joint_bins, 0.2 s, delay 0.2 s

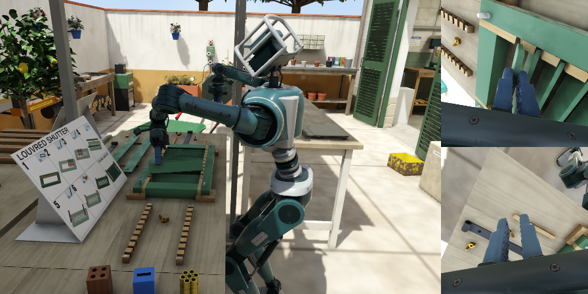R joints 103 78 -82 111 100 -108 -25, 377 -379 187, 0 0 -100, -87 50 0, 16. L joints 110 26 -124 93 -77 105 76, 430 249 83, -27 59 -76, 20 -74 -64, 7. Torso joints 353. Base. Camera -117 1287 569, 25 -91 -34, -96 -28 3

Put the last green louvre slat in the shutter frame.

128 128 128 128 128 128 128 36 127 130 125 133 121 124 130 0 128 128 128 128
